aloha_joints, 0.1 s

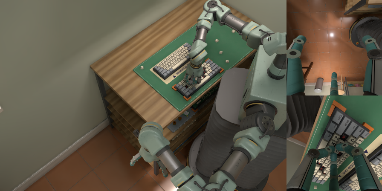R joints 85 38 -102 131 -132 98 -86, 357 -141 50, 0 0 -100, 87 -48 0, 7, tips 0 -6 146, 14 6 146, -13 5 146. L joints 119 74 -104 108 -123 126 -100, 402 434 245, 0 0 -100, 0 -100 0, 142, tips 0 82 147, 71 -41 147, -71 -41 147. Torso joints 344. Base. Camera 257 825 1386, 21 -50 -84, -94 -34 -4
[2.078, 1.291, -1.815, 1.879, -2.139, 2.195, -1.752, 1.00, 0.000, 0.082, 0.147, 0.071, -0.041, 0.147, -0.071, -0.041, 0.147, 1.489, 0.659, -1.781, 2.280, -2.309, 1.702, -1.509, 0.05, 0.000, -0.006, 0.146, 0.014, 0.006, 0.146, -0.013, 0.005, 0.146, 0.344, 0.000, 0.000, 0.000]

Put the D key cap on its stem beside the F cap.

[2.078, 1.290, -1.815, 1.879, -2.139, 2.195, -1.753, 1.00, 0.000, 0.082, 0.147, 0.071, -0.041, 0.147, -0.071, -0.041, 0.147, 1.488, 0.659, -1.782, 2.278, -2.310, 1.702, -1.509, 0.00, 0.000, -0.005, 0.145, 0.009, 0.005, 0.144, -0.008, 0.004, 0.144, 0.344, 0.000, 0.000, 0.000]
